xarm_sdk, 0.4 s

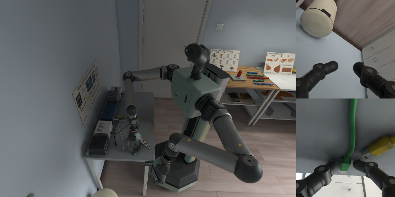R 492 64 18, 11 44 -89, -98 19 -2, 21, tips 0 -20 145, 23 102 129, 0 18 146, -23 102 129. L 474 344 138, 42 11 -90, -26 97 -1, 22, tips 0 20 145, 23 -102 129, 0 -19 146, -23 -102 129. Base. Camera 683 653 1016, -33 -71 -63, -92 38 5
right.set_servo_cartesian([492.0, 63.8, 18.2, -178.5, 27.0, -100.4])
right.set_gripper_position(142)
right.move_thumb(0.0, -20.3, 144.8)
right.move_index(23.0, 102.3, 129.5)
right.move_middle(0.0, 18.4, 146.5)
right.move_ring(-23.0, 102.3, 129.5)
left.set_servo_cartesian([474.3, 343.6, 138.4, -179.5, 25.8, -164.9])
left.set_gripper_position(146)
left.move_thumb(0.0, 20.4, 144.7)
left.move_index(23.0, -102.4, 129.2)
left.move_middle(0.0, -18.9, 146.1)
left.move_ring(-23.0, -102.2, 129.2)
base.move(0.0, 0.0, 0.0)

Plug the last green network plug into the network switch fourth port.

right.set_servo_cartesian([491.3, 63.5, 16.4, -178.5, 27.0, -100.4])
right.set_gripper_position(0)
right.move_thumb(0.0, -13.4, 144.8)
right.move_index(23.0, 103.1, 129.1)
right.move_middle(0.0, 12.1, 146.5)
right.move_ring(-23.0, 103.1, 129.1)
left.set_servo_cartesian([474.3, 343.6, 138.4, -179.6, 25.8, -164.9])
left.set_gripper_position(148)
left.move_thumb(0.0, 20.2, 144.7)
left.move_index(23.0, -102.2, 129.4)
left.move_middle(0.0, -18.3, 146.1)
left.move_ring(-23.0, -101.9, 129.7)
base.move(0.1, 0.0, 0.0)
